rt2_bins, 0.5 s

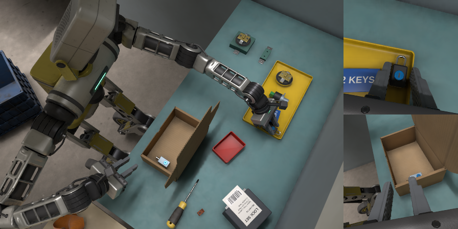R 334 -213 199, 26 77 -59, 95 -31 0, 26. L 747 173 34, 62 -11 -77, -18 -98 0, 31. Base. Camera 577 -351 1099, -19 36 -91, 91 41 -3

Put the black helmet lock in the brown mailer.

0 128 128 128 128 128 128 195 127 128 130 128 128 128 212 128 128 128
